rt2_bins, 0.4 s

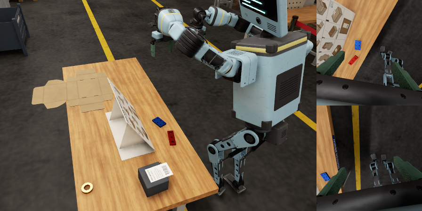R 498 85 1151, 0 0 -100, 0 -100 0, 110. L 400 442 1226, 0 0 -100, 0 -100 0, 110. Base. Camera -587 1189 1810, 63 -47 -62, -58 -82 3

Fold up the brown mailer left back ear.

0 128 128 128 128 128 128 0 128 128 128 128 128 128 0 195 105 153
